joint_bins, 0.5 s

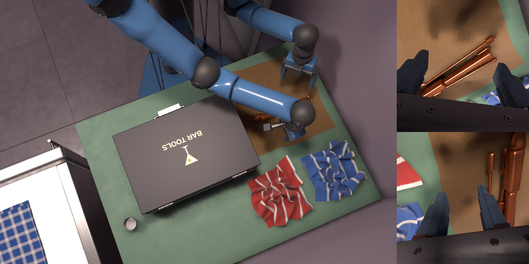R joints -43 42 59 0 -102 -48, 515 182 76, 0 0 -100, -100 -2 0, 42. L joints 21 -14 139 7 -108 -66, 361 298 92, 30 0 -95, 71 67 22, 94. Torso joints 632. Base. Camera 674 -210 1339, -21 8 -97, 37 93 0

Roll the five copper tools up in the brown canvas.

132 133 112 128 139 124 115 114 160 96 122 117 77 171 128 128 128 128
